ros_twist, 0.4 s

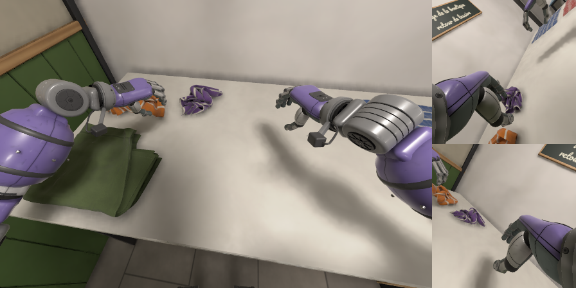R 519 -191 962, 41 11 -91, 88 23 42, 51, tips 15 14 125, 21 80 125, 4 80 125, -12 80 121. L 582 190 939, 46 -14 -88, -53 75 -40, 39, tips 15 -20 124, 21 -74 125, 4 -74 125, -12 -74 121. Base. Head 0 52. Camera 170 0 1279, 62 0 -79, 0 -100 0

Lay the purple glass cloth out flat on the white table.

right_twist: {linear: {x: 0.000, y: 0.000, z: 0.000}, angular: {x: 0.00, y: 0.00, z: 0.00}}
right_gripper: {position: 0.051}
right_thumb: {thumb_x: 0.000, thumb_y: 0.000, thumb_z: 0.000}
right_index: {index_x: 0.000, index_y: 0.000, index_z: 0.000}
right_middle: {middle_x: 0.000, middle_y: 0.000, middle_z: 0.000}
right_ring: {ring_x: 0.000, ring_y: 0.000, ring_z: 0.000}
left_twist: {linear: {x: 0.060, y: -0.026, z: -0.029}, angular: {x: 0.26, y: -0.15, z: -0.55}}
left_gripper: {position: 0.027}
left_thumb: {thumb_x: 0.000, thumb_y: -0.022, thumb_z: -0.002}
left_index: {index_x: 0.000, index_y: 0.015, index_z: -0.001}
left_middle: {middle_x: 0.000, middle_y: 0.009, middle_z: -0.001}
left_ring: {ring_x: 0.000, ring_y: 0.005, ring_z: 0.000}
cmd_vel: {linear: {x: 0.000, y: 0.000}, angular: {z: 0.000}}
head: {pan: 0.00, tilt: 0.00}
